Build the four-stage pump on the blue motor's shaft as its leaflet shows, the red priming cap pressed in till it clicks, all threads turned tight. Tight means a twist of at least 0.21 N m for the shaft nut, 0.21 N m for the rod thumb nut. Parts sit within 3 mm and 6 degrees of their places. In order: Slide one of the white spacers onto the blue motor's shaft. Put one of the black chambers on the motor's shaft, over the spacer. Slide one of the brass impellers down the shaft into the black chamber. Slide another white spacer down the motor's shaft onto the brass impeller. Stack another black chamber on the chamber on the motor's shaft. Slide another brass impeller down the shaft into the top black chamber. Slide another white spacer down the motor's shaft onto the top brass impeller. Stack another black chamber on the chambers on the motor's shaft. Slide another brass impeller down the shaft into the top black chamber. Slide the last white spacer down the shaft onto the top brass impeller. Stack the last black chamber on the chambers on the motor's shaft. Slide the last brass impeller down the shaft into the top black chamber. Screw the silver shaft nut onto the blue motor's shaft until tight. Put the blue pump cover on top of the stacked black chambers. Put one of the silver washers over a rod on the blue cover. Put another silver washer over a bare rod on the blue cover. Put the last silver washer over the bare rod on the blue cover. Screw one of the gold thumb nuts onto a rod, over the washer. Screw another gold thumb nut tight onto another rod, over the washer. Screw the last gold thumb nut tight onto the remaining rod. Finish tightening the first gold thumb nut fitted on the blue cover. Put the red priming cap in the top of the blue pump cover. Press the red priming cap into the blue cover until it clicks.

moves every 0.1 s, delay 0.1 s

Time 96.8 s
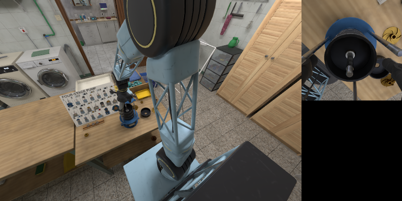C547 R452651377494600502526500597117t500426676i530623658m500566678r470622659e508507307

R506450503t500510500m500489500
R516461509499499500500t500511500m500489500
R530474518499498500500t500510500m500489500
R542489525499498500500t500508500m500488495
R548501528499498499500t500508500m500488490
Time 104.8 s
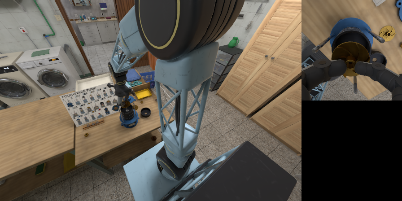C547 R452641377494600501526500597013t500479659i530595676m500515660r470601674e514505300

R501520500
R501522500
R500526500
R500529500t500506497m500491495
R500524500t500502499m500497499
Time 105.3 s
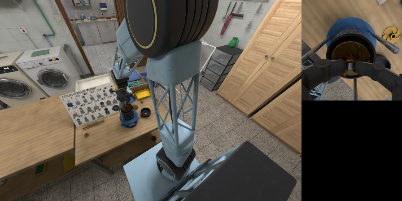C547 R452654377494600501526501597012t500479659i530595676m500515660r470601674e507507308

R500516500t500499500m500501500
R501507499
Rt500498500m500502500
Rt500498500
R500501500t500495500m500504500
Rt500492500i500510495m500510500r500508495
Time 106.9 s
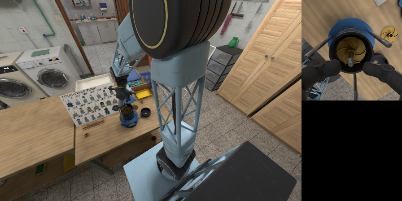C547 R452643377494600502525500597032t500472658i530620661m500527659r470623658e512505302

R490480531502491499500t500503499i500502498m500495498r500498502
R485492545502488499500t500498500i500504496m500500501r500501500
R483502552502487499500t500501499i500501499m500496499r500498501
R483508554503487500500t500499501i500503497m500502502r500502498
R482511555504486501500
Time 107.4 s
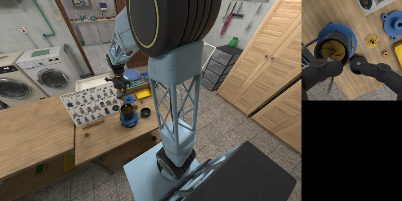C547 R447634393495600504509497600026t500473657i530623659m500523659r470623658e508507308

R482513553504486501500
R483515553504486501500m500501500
R483517553504489501500
R484518553503492501500
R483518553502496500500
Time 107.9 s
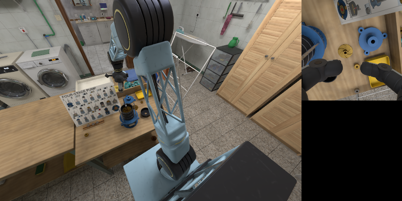C547 R438641420493599507486492599028t500473658i530624657m500524660r470624657e495516328

R483519553502498500500
R483520553
R484521552
R483521551
R483522551
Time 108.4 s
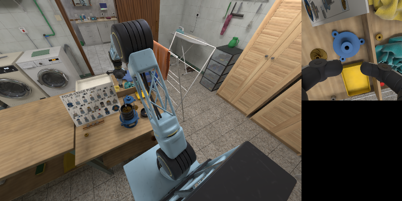C547 R430650446493599508482491598028t500473658i530624657m500524660r470624657e484531349

R483523551
R483524551
R484525551
R484524549
R485524546
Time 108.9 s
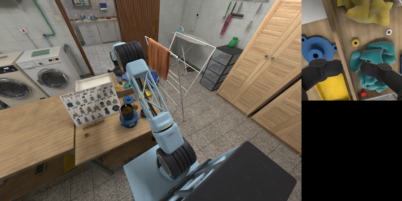C547 R421662471493599508482491598028t500473658i530624657m500524660r470624657e476554369

R487524541
R490522533
R493518522
R495511512
R498505504
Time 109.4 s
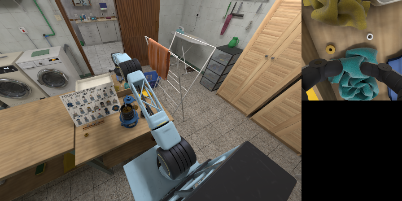C547 R416673490493599508482491598028t500473658i530624657m500524660r470624657e472579383

hold
hold
hold
hold
B508500500
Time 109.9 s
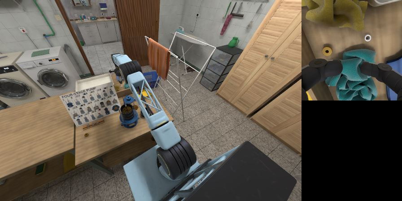C547 R415674491493599509482490598028t500473658i530624657m500524660r470624657e472581384

B522500500
R499501502 B534500500
B533500500
B521500500
hold
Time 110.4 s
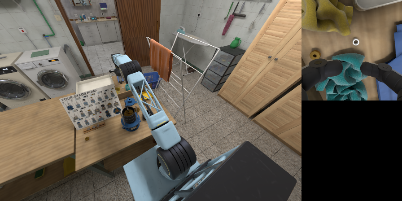C547 R415675491493599509482490598028t500473658i530624657m500524660r470624657e472581384

hold
hold
hold
R498498503
R497499505
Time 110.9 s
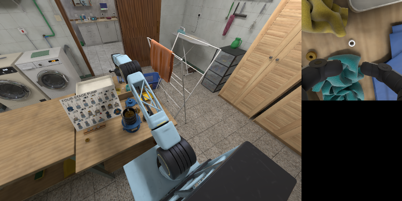C547 R415674491493599509482490598028t500473658i530624657m500524660r470624657e472581384

R496511507
R496526507
R496539506
R497545505
R499543503
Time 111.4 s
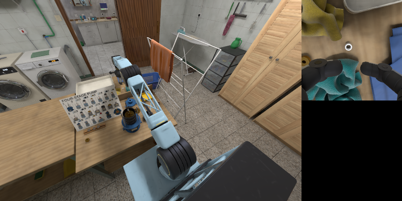C547 R413682494493599509482490598028t500473658i530624657m500524660r470624657e470591387

R500536501
R500526500
R500518499
R500508500
hold
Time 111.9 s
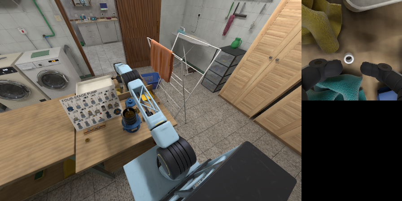C547 R413699495493599509482490598028t500473658i530624657m500524660r470624657e469600389

R500499500
hold
hold
R500505500
R500511500t500502500m500498500
R500515500t500506500m500495500
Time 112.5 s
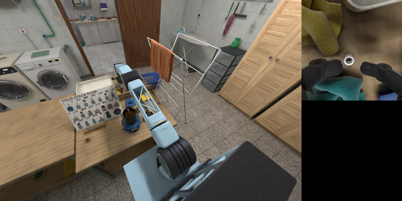C547 R413700495492599509482490598028t500473658i530624657m500524660r470624657e469600389

R501513500
R501507500m500495500
Rt500503500m500495500
R500501500t500503500m500495500
R500500499m500495500
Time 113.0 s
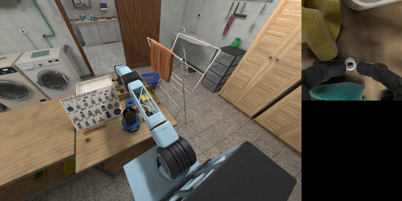C547 R413704495492599510482489598015t500479658i530625657m500517660r470626655e469602390

Rt500504499m500495500
Rt500500499m500499499
Rt500502498i500498502m500497498r500496504
Rt500503497i500495504m500494496r500494506
Rt500504497i500493506m500492496r500493506
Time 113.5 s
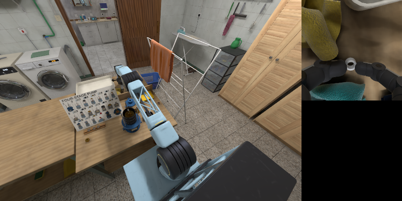C547 R413704495492599510482489598012t500480658i530624657m500515660r470626656e469602389

R500495499i500492506r500493506
R501487499t500505498i500492506r500492506
R502474494498502500500i500492506m500492496r500492506
R505460487499503500500i500492505r500492506
R508452478499504500500i500492505r500492506
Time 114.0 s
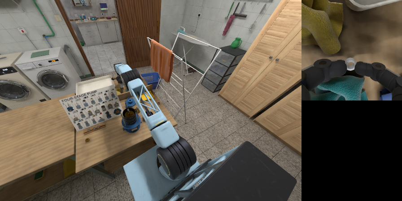C547 R413697493493599509484490598012t500480658i530614665m500515660r470617663e469598388

R511453470499504500500i500492505r500492505e501437474
R513458465499504500500i500493504r500492505
R513460461499504500500i500493504r500492505
R515461459499505499500i500494504r500492505
R515464457498505499500i500495503r500492505
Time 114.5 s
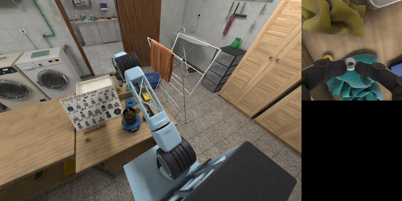C547 R419676477492599510491490599012t500480658i530603671m500515660r470605671e471567376

R515466456498504499500i500494503r500491504
R516467454498504500500i500494503r500494503
R517468454499504500500
R517470453498504499500
R517471452498504499500
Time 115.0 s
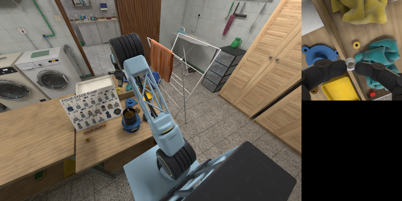C547 R428658453493599509499491600012t500480658i530595676m500515660r470596676e479537354

R517472452498505499500
R517473451498505499500
R517474451498504499500
R518476451499504499500
R518476450499504499500
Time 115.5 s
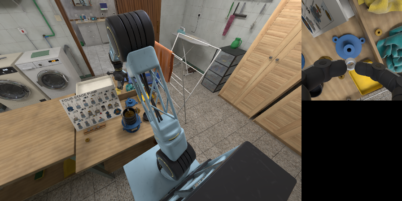C547 R436646431494599508506492600012t500480658i530595676m500515660r470596676e486523337

R517477449498504500500
R517478449498504500500
R519480450
R519481449499502499500
R518483448
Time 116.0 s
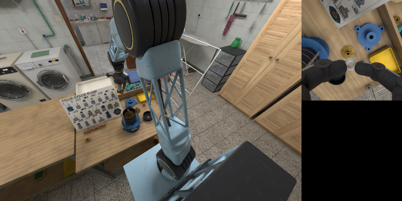C547 R445635405494599508512493599012t500480658i530595676m500515660r470596676e500511316

R519484447
R519487446
R519490447
R518497450
R516505455
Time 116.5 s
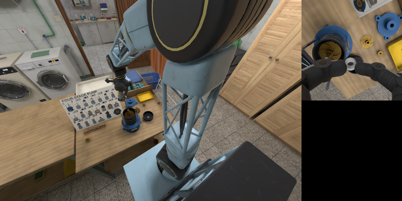C547 R454629379494599508513493599012t500480658i530595676m500515660r470596676e518504296

R512512466
R506515481
R502513492
R500508498
hold
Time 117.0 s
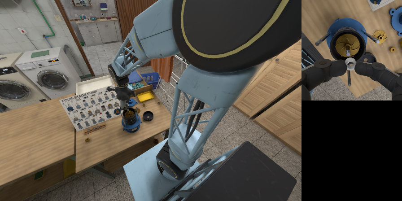C547 R459634367495600507513493599012t500480658i530595676m500515660r470596676e526503288

hold
R501507500
R501516499
R500522498
R500523499
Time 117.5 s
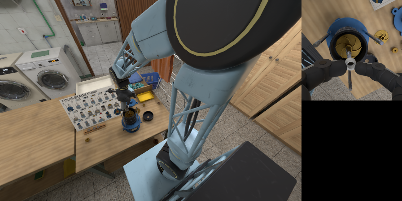C547 R459639367495600507513494599012t500480658i530595676m500515660r470596676e524503290

R500522499
R500521500
R500522500
R500523500t500504498m500494497r500499500
R500520500t500501499m500498499
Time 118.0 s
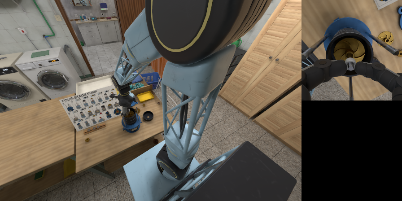C547 R459650366495600507513494599012t500480658i530595676m500515660r470596676e518504295

R500515500t500499500m500501500r500501500
R501508500r500501500
Rt500498500m500502500
Rt500497500i500509496m500504500r500508496
Rt500495500i500517491m500507500r500517490
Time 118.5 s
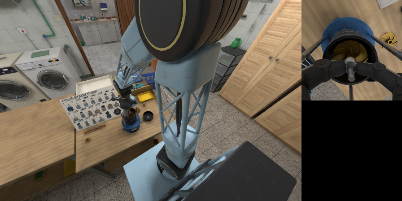C547 R459655367495600507513494599014t500479658i530595676m500516660r470596676e514504299

Rt500497500i500517490r500522486
Ri500516489
Ri500514489r500513490
R500495500i500511492r500508494
R500486500i500507494r500506495
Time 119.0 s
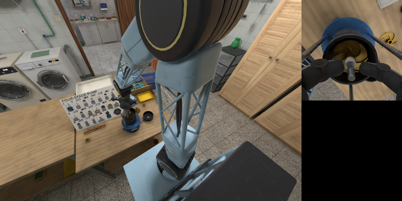C547 R459655367495600507513494599024t500475658i530619661m500522660r470620661e514504298

R500472500t500497500m500503500
R501459500499502500500t500494500i500500499m500506500
R506453504498506500500t500491500i500505496m500509500
R515457510497509500500t500489501i500505496m500511501
R526472518496511500500t500488507m500512507
